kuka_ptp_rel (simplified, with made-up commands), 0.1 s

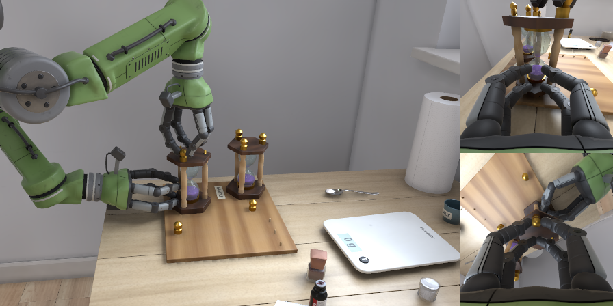R joints -35 6 52 52 124 143 10, 471 75 157, 0 0 -100, -85 53 0, 12, tips 18 -13 147, 18 14 147, -18 5 146, -18 -6 146. L joints -51 -22 -1 91 69 66 2, 437 86 49, 98 11 -16, 11 -99 1, 13, tips 18 15 146, 18 -15 146, -18 -15 147, -18 15 147. Torso joints 724. Base. Camera 414 -733 506, 16 90 -41, 99 -16 4

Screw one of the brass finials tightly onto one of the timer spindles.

R: PTP_REL {A1 0.49, A2 0.72, A3 -2.13, A4 2.11, A5 -1.17, A6 1.47, A7 10.57}
R: GRIP(0.0)
L: GRIP(14.0)
L: SET_middle({middle_x 0.0, middle_y -1.0, middle_z -1.1})
